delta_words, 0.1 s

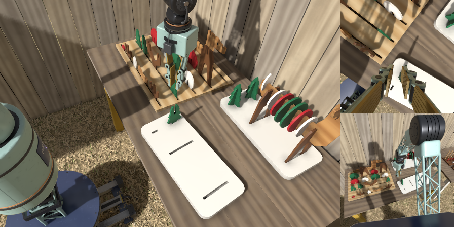R 28 665 736, 0 100 0, 83 0 -56, 22. Base. Camera 875, 1 76 65, 100 -1 0

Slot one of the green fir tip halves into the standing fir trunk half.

R down 2 away 18 tipaway 1 ccw 10 open 5 B500500500
